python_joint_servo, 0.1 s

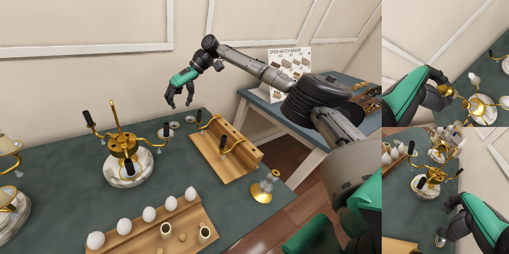R joints 97 48 -81 61 119 -81 -67, 603 -269 211, 1 0 -100, 19 98 0, 40, tips 15 19 125, 24 75 126, 7 74 125, -10 40 66, -21 39 60. L joints 106 55 -48 84 78 -102 13, 540 326 462, 0 0 -100, -98 20 0, 19, tips 14 -30 124, 24 -64 125, 6 -63 125, -10 -43 56, -22 -42 51. Torso joints 217. Base. Head -29 32. Camera 147 -43 517, 66 -41 -64, -47 -88 8
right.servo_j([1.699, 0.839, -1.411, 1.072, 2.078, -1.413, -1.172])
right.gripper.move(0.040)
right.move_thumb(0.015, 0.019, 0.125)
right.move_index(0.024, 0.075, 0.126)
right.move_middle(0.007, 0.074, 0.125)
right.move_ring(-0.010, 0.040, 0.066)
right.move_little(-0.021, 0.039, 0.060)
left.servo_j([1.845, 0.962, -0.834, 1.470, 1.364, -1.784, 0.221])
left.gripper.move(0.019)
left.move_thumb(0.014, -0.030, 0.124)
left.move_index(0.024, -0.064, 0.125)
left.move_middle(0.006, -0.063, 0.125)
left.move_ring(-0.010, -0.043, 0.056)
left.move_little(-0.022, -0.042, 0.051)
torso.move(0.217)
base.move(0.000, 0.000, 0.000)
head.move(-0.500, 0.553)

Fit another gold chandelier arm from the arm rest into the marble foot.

right.servo_j([1.668, 0.853, -1.382, 0.938, 2.090, -1.552, -1.403])
right.move_thumb(0.015, 0.020, 0.125)
right.move_ring(-0.010, 0.040, 0.065)
left.servo_j([1.846, 0.961, -0.834, 1.469, 1.364, -1.785, 0.220])
left.gripper.move(0.004)
left.move_thumb(0.015, -0.043, 0.120)
left.move_index(0.022, -0.056, 0.123)
left.move_middle(0.006, -0.058, 0.123)
left.move_ring(-0.010, -0.043, 0.055)
left.move_little(-0.021, -0.041, 0.052)
